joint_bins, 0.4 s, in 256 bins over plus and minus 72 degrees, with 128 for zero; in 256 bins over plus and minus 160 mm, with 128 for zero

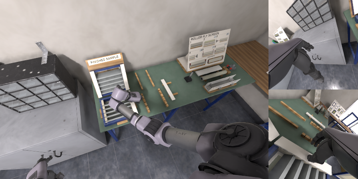R joints 26 -2 53 -35 -99 122, 480 -364 67, -1 -4 -100, -50 -87 4, 38, tips 14 20 124, 23 73 125, 5 73 125, -11 41 66, -27 38 59. L joints 4 19 117 -164 83 -171, 469 222 217, 0 0 -100, -100 0 0, 96, tips 15 12 123, 26 -105 124, 5 -106 125, -16 -106 122, -40 -102 103. Torso joints 609. Base. Head -48 58. Camera 206 -51 888, 35 -39 -85, -74 -67 0

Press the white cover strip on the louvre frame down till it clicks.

128 128 124 128 131 130 100 128 129 128 128 128 128 128 128 128 128 128 128 128 128 128 128 128 128 128 128 128 255 128 128 128 128 128 128 128 128 128 128 128 128 128 128 128 128 128 128 128 128 128
